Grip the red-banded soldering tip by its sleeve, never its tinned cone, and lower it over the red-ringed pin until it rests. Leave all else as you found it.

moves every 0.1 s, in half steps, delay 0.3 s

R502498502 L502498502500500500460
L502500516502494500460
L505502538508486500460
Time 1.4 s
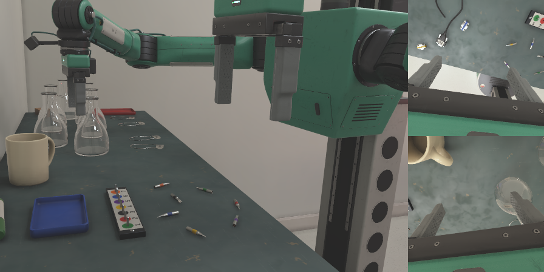C513 R427538474500600500456500590110e452503562 L515516359500600500455500589110e607475351

L510514570516470502477
R500498504 L515532598526452499500
L515550612534440495500e512518496
L516562614538434493500
L513570608538432489500
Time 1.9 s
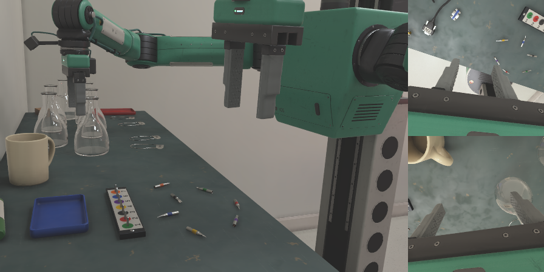C513 R427538474501600500456500590110e452503562 L516519368499600508442493581055e607476351

L513578604539434483500
L511584596541436479500
L511588590541438477500e498534496
L508590580539444475500e492532496
L506588568533454475500e490532494
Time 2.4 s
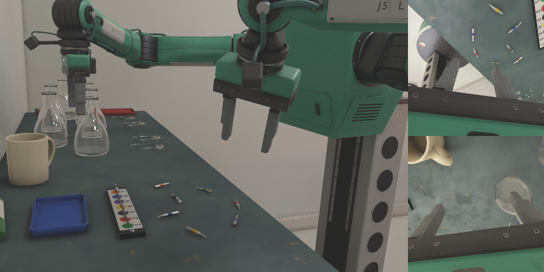C513 R427538474500600500456500590110e452503562 L519537396495592538406483531055e611483350

L503572548523468483500e486528496
L503550528512482492500
L502526514
L502510506502498498500
L500500502
